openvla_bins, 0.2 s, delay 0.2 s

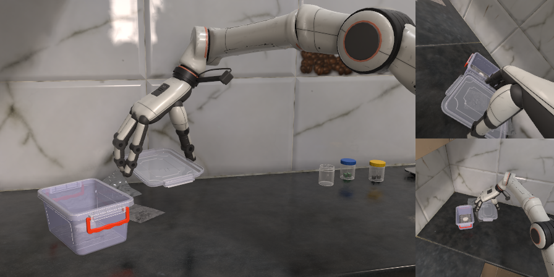R -113 54 985, -2 95 31, -85 15 -50, 136, tips 22 -16 175, 30 148 177, 5 146 178, -18 146 173, -39 139 150. Camera 395, 0 -98 -22

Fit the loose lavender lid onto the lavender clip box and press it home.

102 134 109 124 148 133 238 128 128 128 128 128 128 128 128 128 128 128 128 128 128 128
